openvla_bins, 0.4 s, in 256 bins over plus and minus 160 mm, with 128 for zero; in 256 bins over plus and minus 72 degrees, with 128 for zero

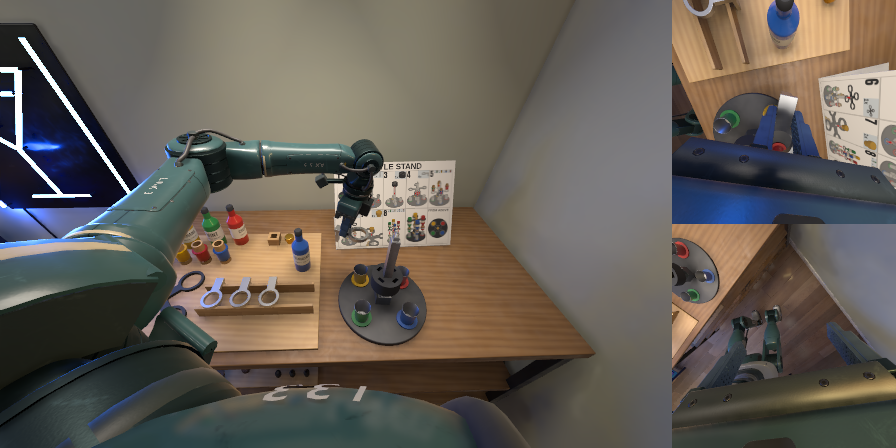R 381 91 101, 0 76 64, 87 32 -38, 110. L 26 13 604, -17 71 68, 38 -59 71, 21. Base. Head 30 40. Camera 595, 0 -77 -64

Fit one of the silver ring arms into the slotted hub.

128 128 128 128 128 128 255 195 111 86 127 76 85 35 128 128 128 128 128
